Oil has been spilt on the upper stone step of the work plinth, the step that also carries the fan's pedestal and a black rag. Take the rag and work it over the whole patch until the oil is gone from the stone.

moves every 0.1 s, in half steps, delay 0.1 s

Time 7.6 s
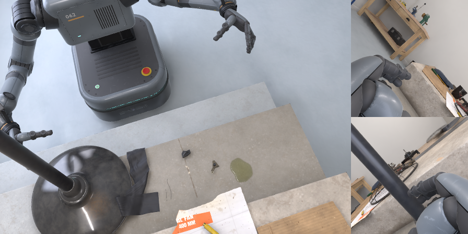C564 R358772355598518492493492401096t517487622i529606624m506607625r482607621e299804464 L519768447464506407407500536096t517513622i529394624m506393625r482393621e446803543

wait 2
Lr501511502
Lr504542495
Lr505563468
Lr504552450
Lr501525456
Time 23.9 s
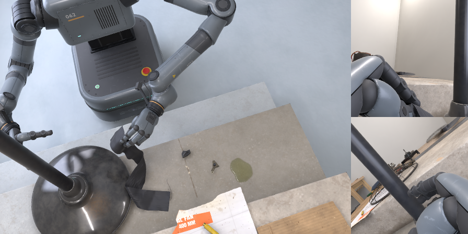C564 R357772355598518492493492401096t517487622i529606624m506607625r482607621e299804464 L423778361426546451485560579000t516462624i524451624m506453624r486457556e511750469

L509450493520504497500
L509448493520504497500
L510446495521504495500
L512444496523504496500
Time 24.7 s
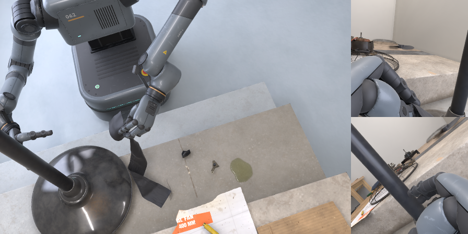C564 R357772355598518492493492401096t517487622i529606624m506607625r482607621e299804464 L429753361426561471491534594000t516461624i524450625m506453624r486457556e500699470

L520398525506492500500
L519402524506492500500
L517414522504494501500
L511436517502496501500e486478542
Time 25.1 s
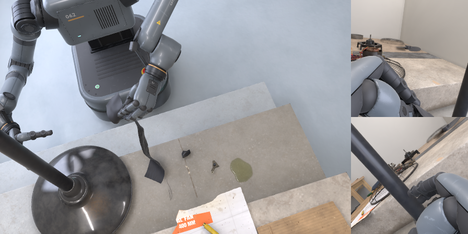C564 R358772355598518492493492401096t517487622i529606624m506607625r482607621e299804464 L434731365427561469484529594000t516461624i524450625m506453624r486457556e492683483

L509460510502496501500e492488527
L503480503e496494511
hold
hold
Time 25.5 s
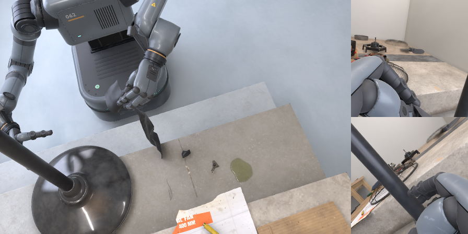C564 R357772355598518492493492401096t517487622i529606624m506607625r482607621e299804464 L436721368428561468481527594000t516461624i524450625m506453624r486457556e490680490

hold
hold
hold
hold
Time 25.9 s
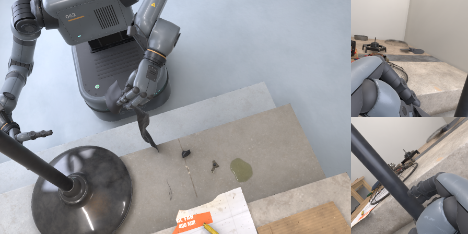C564 R357772355598518492493492401096t517487622i529606624m506607625r482607621e299804464 L436721368428561468481528594000t516461624i524450625m506453624r486457556e490680490

hold
hold
hold
hold
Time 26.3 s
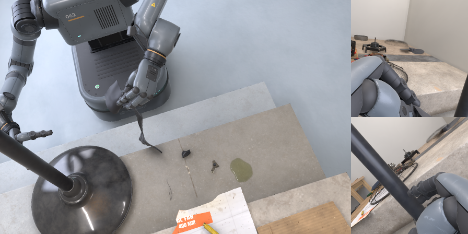C564 R357772355598518492493492401096t517487622i529606624m506607625r482607621e299804464 L436721368428561468481528594000t516461624i524450625m506453624r486457556e490680490

hold
hold
hold
hold
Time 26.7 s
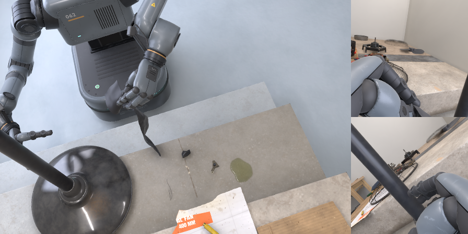C564 R357772355598518492493492401096t517487622i529606624m506607625r482607621e299804464 L436721368428561468481528594000t516461624i524450625m506453624r486457556e490680490

hold
hold
hold
hold
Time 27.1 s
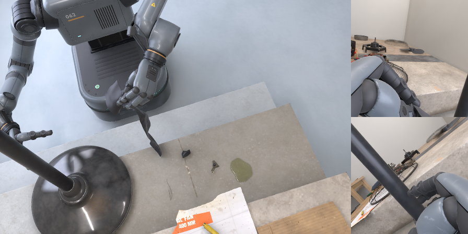C564 R357772355598518492493492401096t517487622i529606624m506607625r482607621e299804464 L436721368428561468481528594000t516461624i524450625m506453624r486457556e490680490

hold
hold
hold
hold
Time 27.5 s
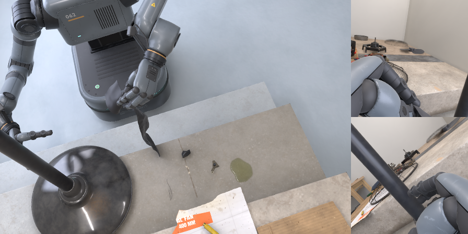C564 R357772355598518492493492401096t517487622i529606624m506607625r482607621e299804464 L436721368428561468481528594000t516461624i524450625m506453624r486457556e490680490

hold
hold
hold
hold
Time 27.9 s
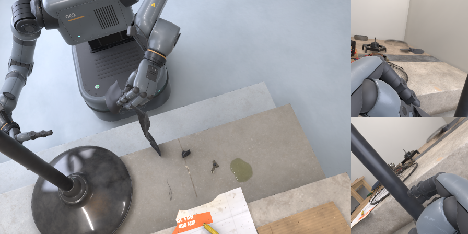C564 R357772355598518492493492401096t517487622i529606624m506607625r482607621e299804464 L436721368428561468481528594000t516461624i524450625m506453624r486457556e490680490

hold
L497502501
L496506500501502498500
L494510500501504498500
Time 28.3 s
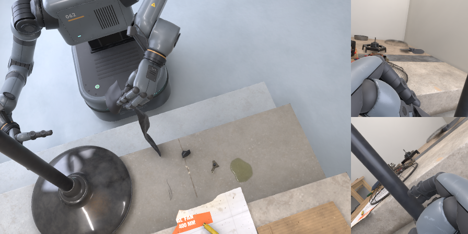C564 R357772355598518492493492401096t517487622i529606624m506607625r482607621e299804464 L436721368428561468481528594000t516461624i524450625m506453624r486457556e490680490

L491516501501504498500
L487520501501506498500
L483526500501508498500
L482532502501508498500
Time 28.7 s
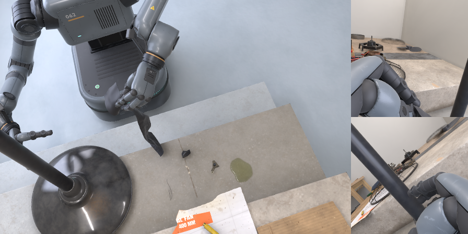C564 R358772355598518492493492401096t517487622i529606624m506607625r482607621e299804464 L434724368428562470484527595000t516461624i524450625m506453624r486457556e491681488

L480534503501510496500
L474538505502512494500
L474544505502512494500
L471550508502514494500
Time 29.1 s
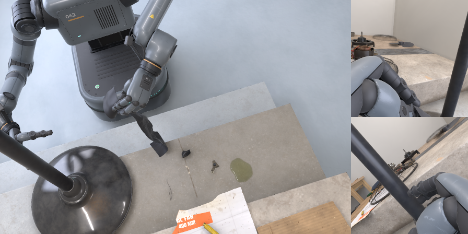C564 R357772355598518492493492401096t517487622i529606624m506607625r482607621e299804464 L429733369428565477493526596000t516461624i524450625m506453624r486457556e494685483

L470556512501516492500e521534472
L475558514502516490500e522536476
L481550516501516492500
L489542513501512492500
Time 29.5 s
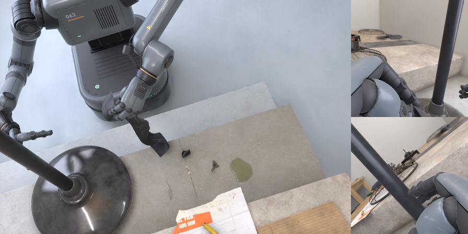C564 R358772355598518492493492401096t517487622i529606624m506607625r482607621e299804464 L423745371430570486506525597000t516461624i524450625m506452624r486457556e497691477

L498534510501508492500e515526493
L503528510501506492500e522534498
L508526507500504494500e529542503
L508520507500502494500e531550503
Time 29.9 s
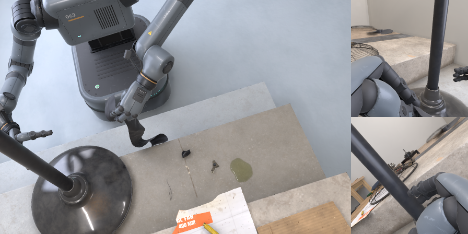C564 R357772355598518492493492401096t517487622i529606624m506607625r482607621e299805464 L422753374434574492514523596000t516461624i524450625m506452624r486457556e501697475

L510518506500502496500e530554505
L513518505500502496500e528554506
L517518506500500494500e525552507
L521518506500498494500e524552511
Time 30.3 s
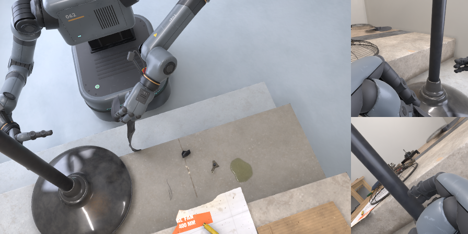C564 R358772355598518492493492401096t517487622i529606624m506607625r482607621e299805464 L425757375436577493517523596000t516461624i524450625m506452624r486457556e507709476

L526520506500498494500e521552512
L529524507500498494500e518548515
L534524507501496492500e518548520
L538524508501494492500e517548524
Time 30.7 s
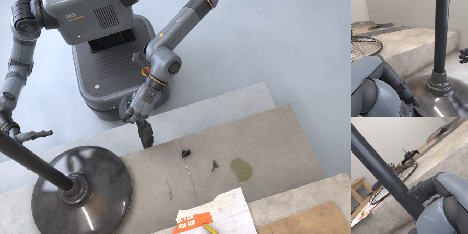C564 R357772355598518492493492401096t517487622i529606624m506607625r482607621e299804464 L430762376440580492516521596000t516461624i524450625m506452624r486457556e512719479

L541526509501494492500e513542527
L545526511501492492500e512542530
L547524512501492492500e511542532
L549526512501492492500e509534533
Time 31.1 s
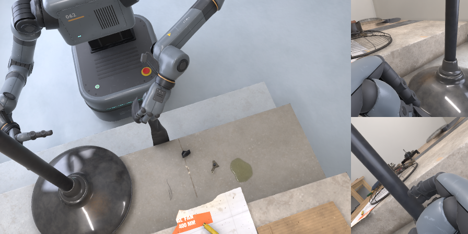C564 R357772355598518492493492401096t517487622i529606624m506607625r482607621e299805464 L438767378445583490513520597000t516461624i524450625m506452624r486457556e515729485

L551526513501490492500e506530534
L552526516501490492500e504528536
L553526518503490493500e505528538
L551526517502490494500e503526537
